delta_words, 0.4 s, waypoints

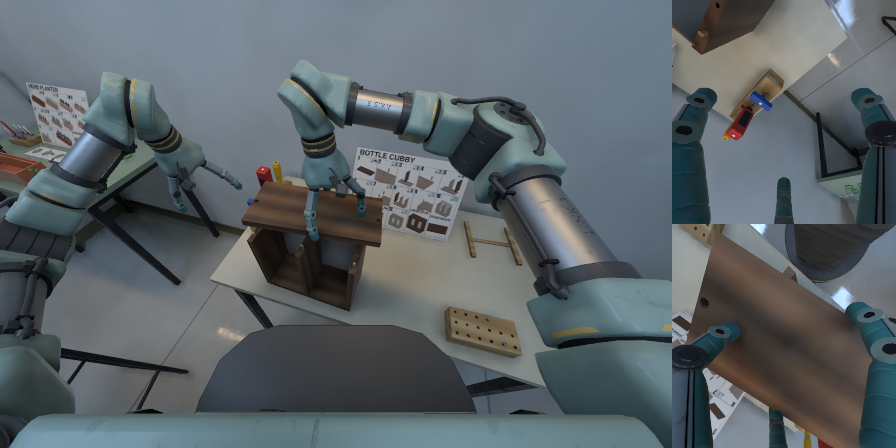R -3 366 358, 16 99 -6, -97 17 15, 131, tips 0 -60 150, 75 29 145, -75 30 144. L -340 378 466, 0 95 30, -53 25 -81, 142, tips 0 82 146, 71 -41 146, -71 -41 147. Base. Head 0 49. Camera 728, 0 76 65, 100 0 0

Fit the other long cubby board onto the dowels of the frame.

R left 29 down 57 away 1 tipaway 2 cw 10 tipright 1 close 14t500501500i461492505m538491506 L right 0t500500500i500500500m500500500 B500500500
